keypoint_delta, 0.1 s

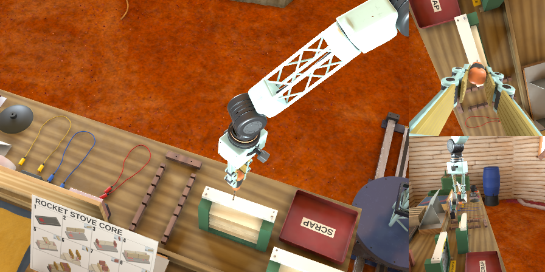R 101 1411 773, -2 100 0, -72 -2 -69, 29. Base. Camera 1822, 0 84 55, 100 0 0

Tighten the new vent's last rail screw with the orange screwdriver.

R542500483490499505520501496 B500500500
